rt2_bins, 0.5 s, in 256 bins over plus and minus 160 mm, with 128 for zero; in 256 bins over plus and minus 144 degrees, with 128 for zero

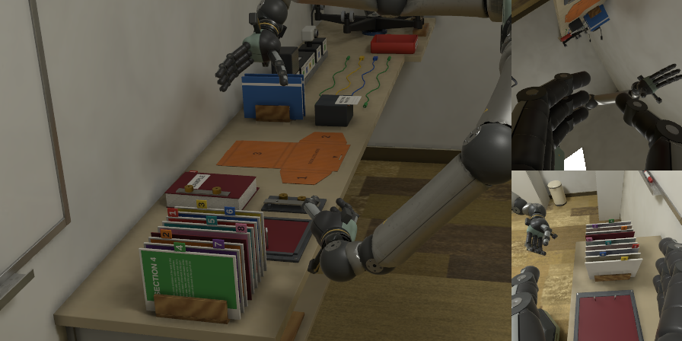R 689 79 410, 1 88 -48, 100 -1 -1, 126, tips 0 -75 145, 23 74 147, 0 74 147, -23 74 147. L 477 307 200, 28 -96 0, 79 23 57, 29, tips 0 31 145, 23 -16 147, 0 -16 147, -23 -16 147. Base. Camera 156 1902 956, 26 -89 -38, -96 -26 -6

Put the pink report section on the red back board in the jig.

0 128 128 128 128 128 128 0 128 128 128 128 128 128 128 128 128 128 128 128 146 149 96 118 142 149 250 128 119 126 128 133 127 128 133 127 128 133 127 128 128 128
